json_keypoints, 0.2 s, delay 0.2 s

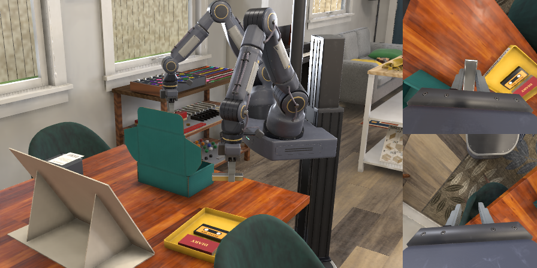R 459 -216 146, 0 0 -100, -6 100 0, 40. L 334 439 113, 0 0 -100, 19 98 0, 26. Base. Camera 679 1842 734, -16 -94 -31, -99 17 0
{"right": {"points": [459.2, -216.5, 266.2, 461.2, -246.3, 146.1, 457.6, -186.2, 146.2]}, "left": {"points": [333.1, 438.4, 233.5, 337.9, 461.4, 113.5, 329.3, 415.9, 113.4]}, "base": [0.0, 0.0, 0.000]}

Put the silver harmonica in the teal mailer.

{"right": {"points": [459.4, -216.6, 266.1, 461.3, -246.3, 146.1, 457.7, -186.2, 146.2]}, "left": {"points": [358.1, 329.4, 249.3, 352.2, 348.3, 129.3, 365.0, 310.3, 129.4]}}
